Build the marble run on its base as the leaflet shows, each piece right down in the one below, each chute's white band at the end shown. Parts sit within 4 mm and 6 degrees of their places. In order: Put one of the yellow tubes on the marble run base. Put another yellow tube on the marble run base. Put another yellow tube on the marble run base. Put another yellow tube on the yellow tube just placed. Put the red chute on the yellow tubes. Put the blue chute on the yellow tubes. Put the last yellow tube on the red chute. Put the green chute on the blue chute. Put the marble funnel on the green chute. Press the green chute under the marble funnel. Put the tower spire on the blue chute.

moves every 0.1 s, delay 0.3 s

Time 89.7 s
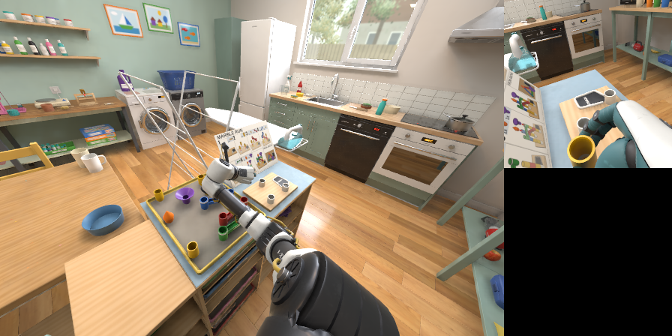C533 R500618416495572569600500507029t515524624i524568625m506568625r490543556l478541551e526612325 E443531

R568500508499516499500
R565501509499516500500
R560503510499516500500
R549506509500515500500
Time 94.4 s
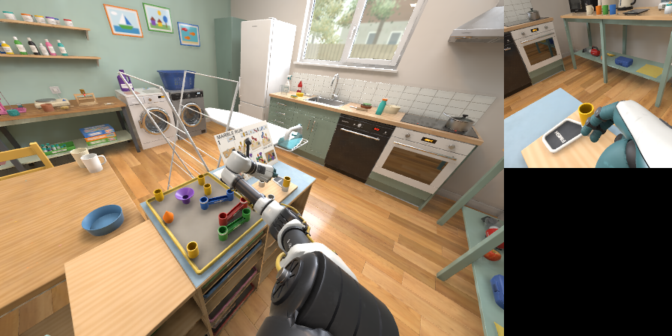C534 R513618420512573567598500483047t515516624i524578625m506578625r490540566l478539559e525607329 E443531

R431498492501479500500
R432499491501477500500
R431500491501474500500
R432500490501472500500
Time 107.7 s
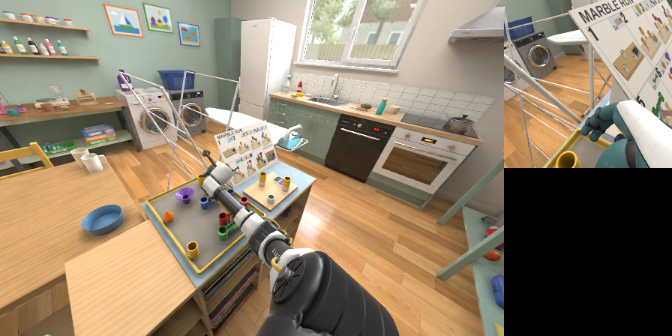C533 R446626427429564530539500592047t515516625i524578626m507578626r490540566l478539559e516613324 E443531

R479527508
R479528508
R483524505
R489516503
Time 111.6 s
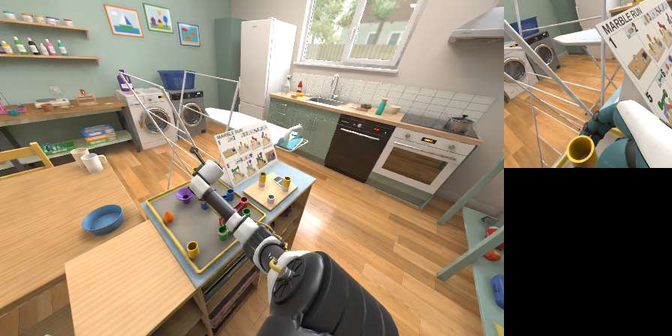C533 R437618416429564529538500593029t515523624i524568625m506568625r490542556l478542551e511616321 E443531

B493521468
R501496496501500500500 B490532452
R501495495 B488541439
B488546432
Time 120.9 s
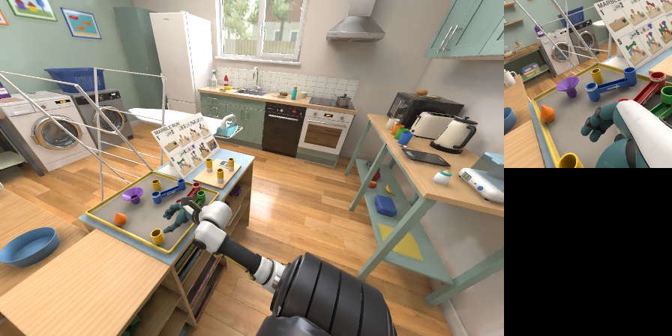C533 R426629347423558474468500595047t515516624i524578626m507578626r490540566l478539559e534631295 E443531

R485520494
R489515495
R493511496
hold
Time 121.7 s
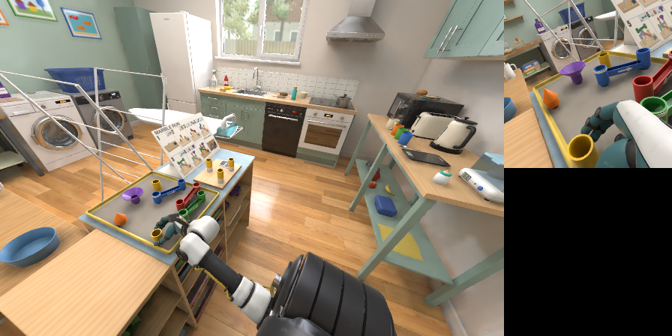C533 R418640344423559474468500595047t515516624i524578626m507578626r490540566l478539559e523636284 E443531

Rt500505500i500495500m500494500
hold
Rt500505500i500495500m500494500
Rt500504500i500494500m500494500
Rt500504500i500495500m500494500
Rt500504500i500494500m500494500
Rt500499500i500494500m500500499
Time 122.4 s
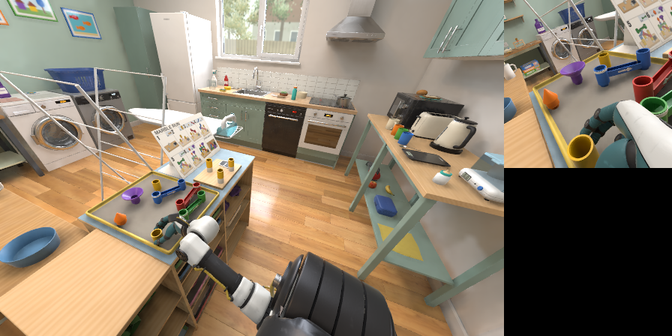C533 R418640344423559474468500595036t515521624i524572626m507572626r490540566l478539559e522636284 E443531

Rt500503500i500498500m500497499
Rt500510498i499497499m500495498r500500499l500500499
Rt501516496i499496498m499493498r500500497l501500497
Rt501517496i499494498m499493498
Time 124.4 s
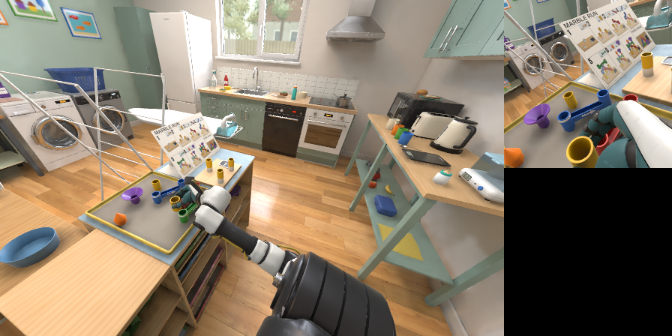C533 R432619374419559493491501600030t515523624i524567625m506568625r490542556l478542551e537621312 E443531

R532485562500512500500
R532486563500513500500
R532488563501514500500
R530491560501513500500
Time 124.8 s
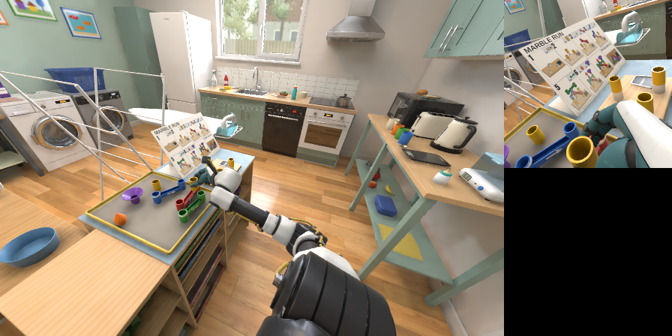C533 R445613402419558507509501600030t515523624i524567625m506568625r490542556l478542551e544608324 E443531

R529494557501513499500
R524500549500513499500
R519506538500512500500t500516497m500492498r500501499
R511513523500509500500
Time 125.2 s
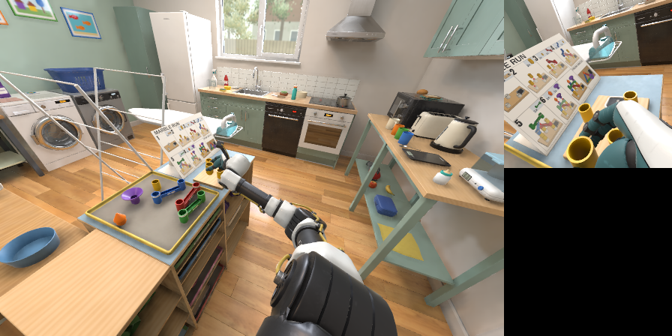C533 R456610423421558519524500597030t515523624i524567625m506568625r490542556l478542551e540602330 E443531

R505515509501505500500
R500511500
hold
hold
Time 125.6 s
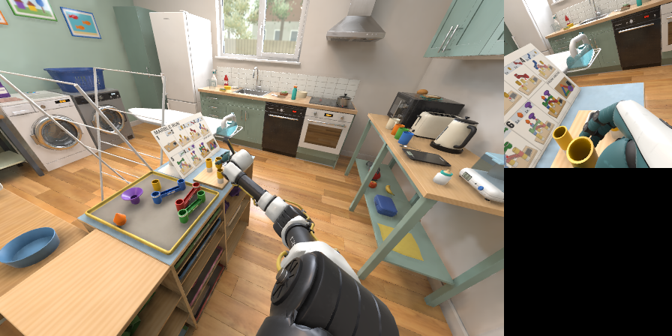C534 R461614435424559528535500594030t515523625i524567625m506568626r490543556l478542550e533603331 E443531

R500498498500501500500
hold
hold
hold
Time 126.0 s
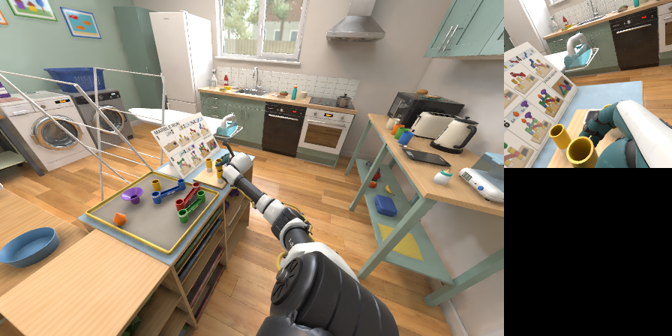C533 R461615435424558529536500593030t515523625i524567625m506568626r490543556l478542550e532604330 E443531

hold
hold
R501497498
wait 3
R501498498500500499500
R501499499499500497500
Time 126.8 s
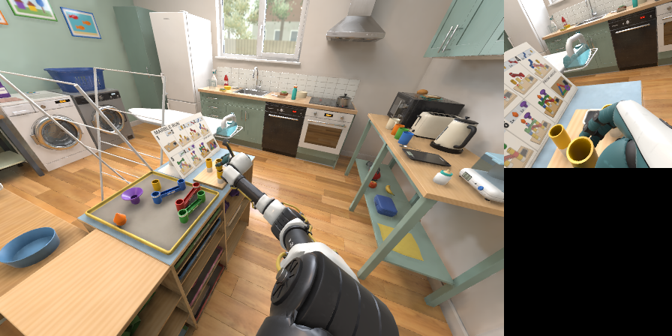C534 R461615435424558529536500593030t515523625i524567625m506568626r490543556l478542550e532604330 E443531

R501500501499500496500
R500502501499500497500
R500503500
R500503498
R501502498
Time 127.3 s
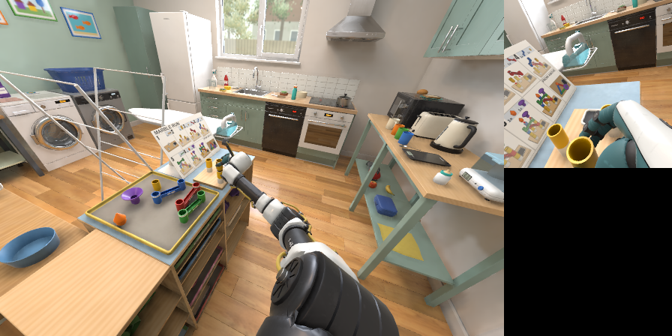C533 R462616435427561529536500593030t515523625i524567625m506568626r490543556l478542550e531604331 E443531

R501504498
R501503499
R501504498
R501503498
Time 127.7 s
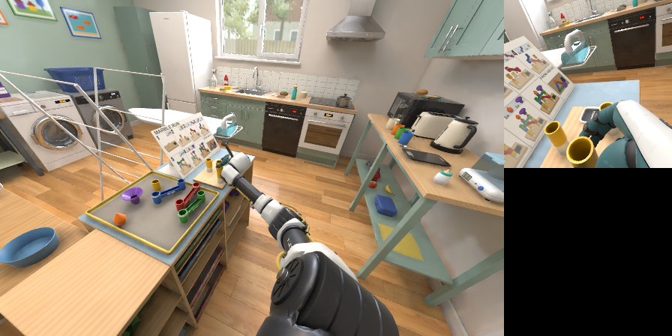C534 R462618435427562529536500593030t515523625i524567625m506568626r490543556l478542550e530605330 E443531

R501502498
hold
hold
R500498499
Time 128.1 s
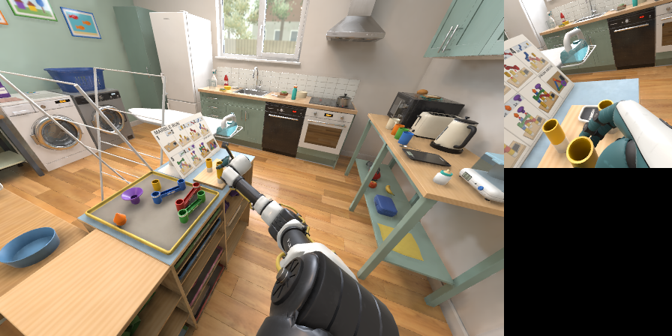C533 R462620435427562529536500593030t515523625i524567625m506568626r490543556l478542550e530605330 E443531

hold
hold
hold
hold
hold
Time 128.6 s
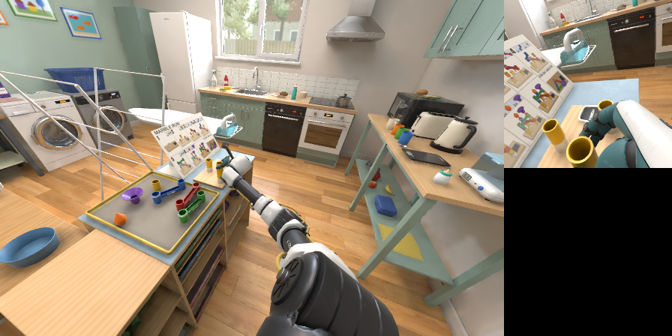C533 R462620436427562529536500593030t515522625i524567625m506568626r490543556l478542550e530605330 E443531

Rt500511498i499495499m500494498
Rt500503500i500498500m500498500
Rt500499500i500501500m500501500
Rt500497500i500503500m500504500
Rt500495500i500506500m500507500r500500501
R500498498t500492499i500510499m500510499r500499502l500499501
Rt500496499i500507499m500507499r500498506l501498505
Ri500504500r500499504l500498504
Rt500501500r500499506l501499506
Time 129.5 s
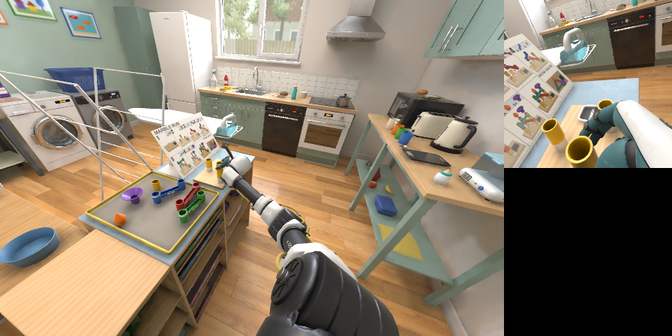C534 R462620435427562529536500593046t515515625i524576625m506577626r490542557l478541551e530605330 E443531

Rr500499505
Rm500499500l501500504
Rr500500502l500500502
Rr500500501
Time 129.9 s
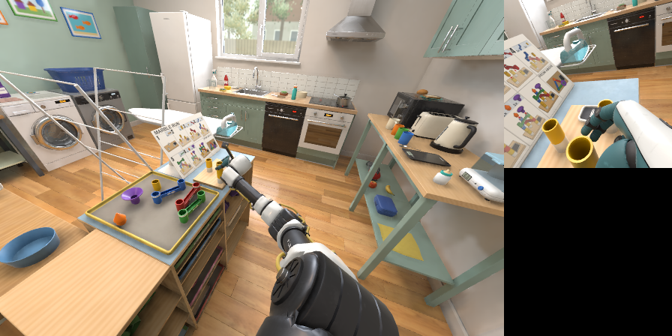C533 R462620435427562529536500593048t515515624i524578625m506579625r490540563l479539557e530605330 E443531

hold
R501491498500500499500
R502481496500501498500
R497472489499503496500
R490469480497506493500
R480474469495509490500
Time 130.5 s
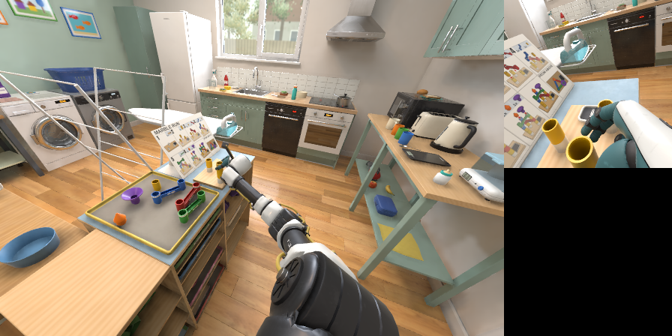C534 R462618435427562529536500593047t515515624i524578625m506578625r490540566l478539559e531605330 E443531

R473482460494511488500
R467493451493512488500
R464500445492512487500
R461506442491513487500
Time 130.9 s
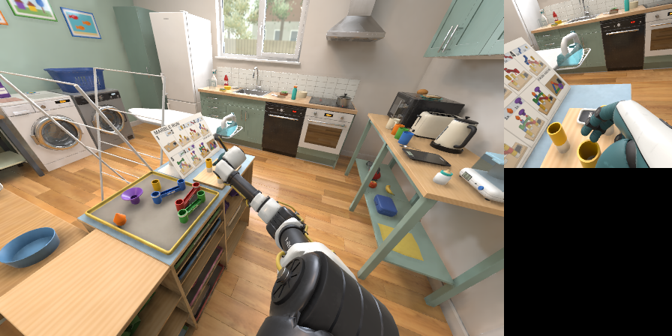C534 R458609427437570532544500590047t515515624i524578625m506578625r490540566l478539559e522607329 E443531

R460510441491513487500
R460513441490513487500
R461516443490513488500
R465518450490512489500
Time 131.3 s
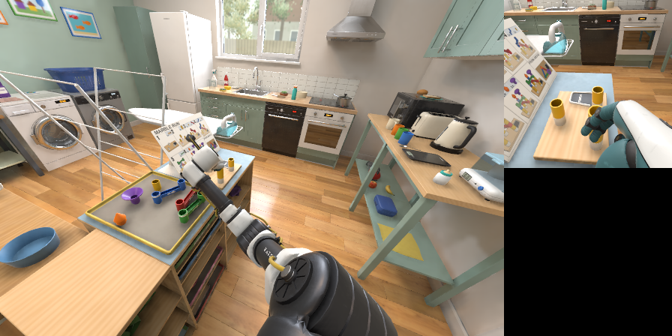C533 R446610408454583533559500581047t515515624i524578625m506578625r490540566l478539559e496614318 E443531

R469520456490511490500
R475519467491510491500
R482518478492508493500
R490513489495505496500
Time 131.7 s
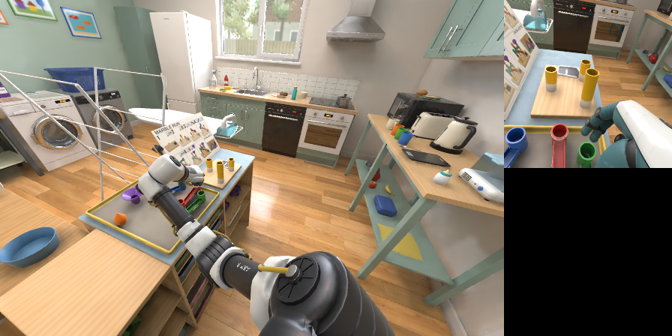C533 R433617388473592528571500570047t515515624i524578625m506578625r490540566l478539559e475612305 E443531

hold
hold
hold
R498508501
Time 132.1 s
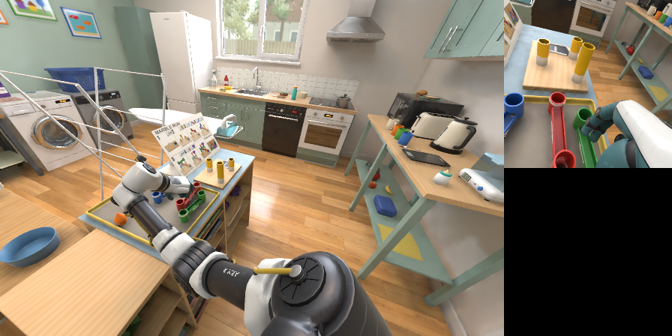C533 R427624380483596522578500563047t515515624i524578625m506578625r490540566l478539559e469609302 E443531

R496519504
R495528506
R495528506
R497523504
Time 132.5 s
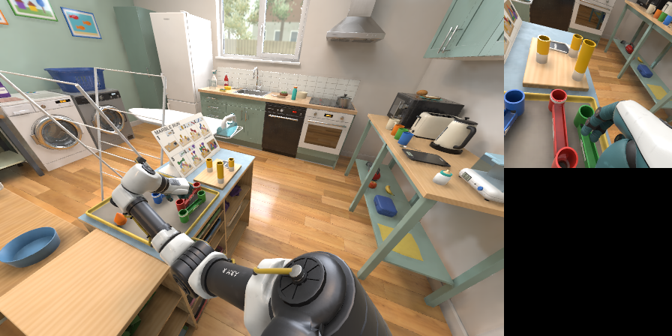C533 R426628381483596522578500563047t515515624i524578625m506578625r490540566l478539559e469609302 E443531

R498515502500500500500
R500507500
hold
hold
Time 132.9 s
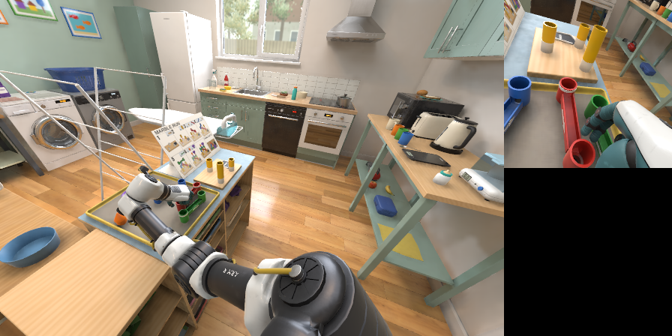C533 R425637383483596521578500563047t515515624i524578625m506578625r490540566l478539559e469609302 E443531

hold
Rt500505500i500495500m500495500
hold
Rt500505500i500495500m500495500
Rt500504500i500495500m500495500
Rt500504500i500495500m500495500
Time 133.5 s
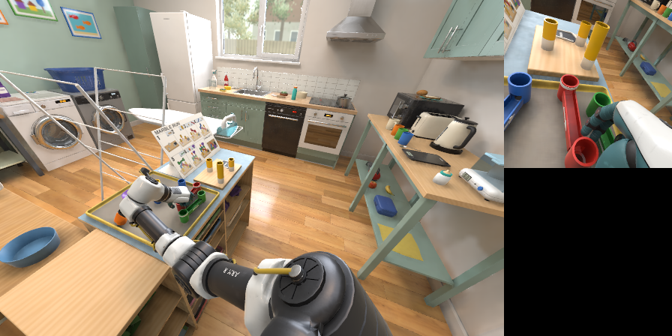C533 R425638383483596521578500563043t515517624i524575625m506575625r490540566l478539559e470609302 E443531

Rt500504500i500495500m500495500
Rt500504500i500494500m500495500
Rt500501500i500499500m500499500
Rt500507499i499497499m500498499r500500499
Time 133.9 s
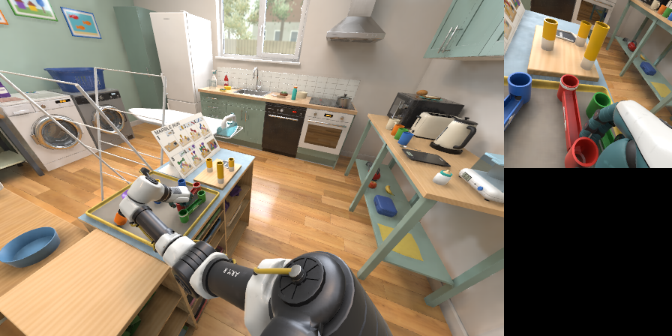C533 R425638383483596521578500563031t515522625i524569626m506568625r490540566l478539559e470609302 E443531

Rt501515497i499494498m500495498r500500497l501500497
Rt501519495i499492497m500493497
Rr500500497
Ri498490498m499491497r500500497l501500498
Rl500500498
Rr500500497l500500498
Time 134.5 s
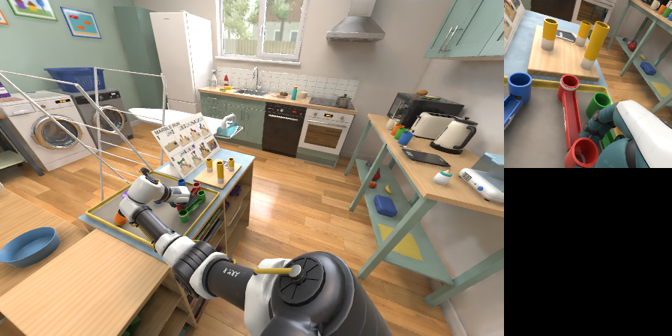C533 R425638383483596521578500563028t515524624i524568625m506567625r490540563l479539557e470609302 E443531

Rm500491497r500501497l500500498
R500492499500499500500
R501482499500497500500r500501498l500501498
R506469503500491500500
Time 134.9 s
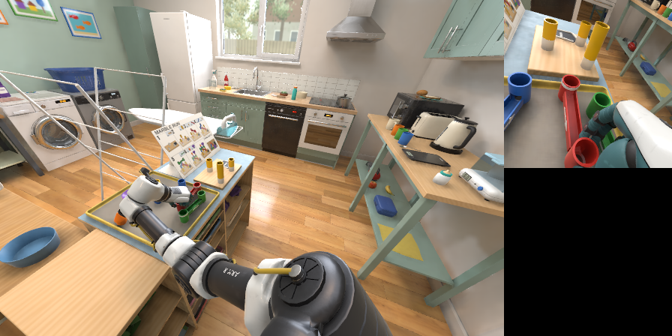C533 R425638383483596521578500563028t515524624i523568626m506567625r490540560l479539554e470609302 E443531

R515462508500483500500
R526460514500476500500i499490497r500501499l500501499
R535461519500471500500
R540464523500470500500
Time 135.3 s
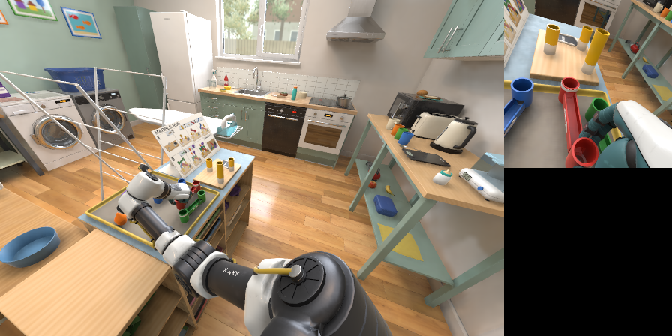C533 R426631384481596520573500569028t515524624i523568626m506567625r490541558l478540552e472610304 E443531

R540468524501471500500t501518496r499501499l500501499
R538473522501473500500
R535477520500475500500
R533479518500477500500
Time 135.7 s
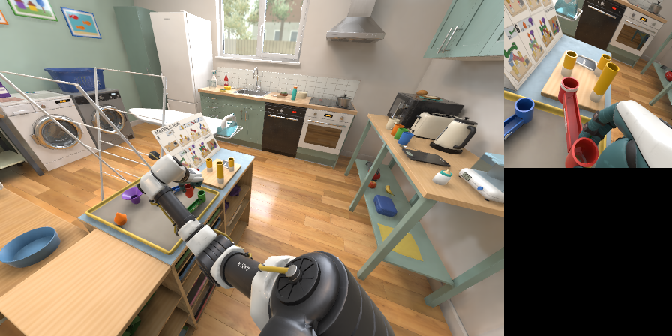C533 R438618392475596511543500590028t515524624i524567625m506567625r490542557l478541551e489614315 E443531

R532481518500478500500
R531482517500479501500
R530483517500480501500
R530483517500480501500
